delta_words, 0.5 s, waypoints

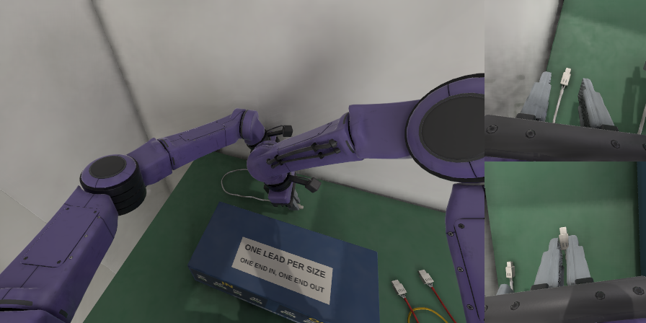R 146 560 345, 44 90 3, -26 16 -95, 11. L 128 552 473, 58 81 -3, -26 15 -95, 38. Base. Camera 612, 0 74 67, 100 0 0

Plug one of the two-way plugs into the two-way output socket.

R right 2 up 1 near 3 tipaway 0 close 11 L right 9 down 7 tipaway 0 B500500500
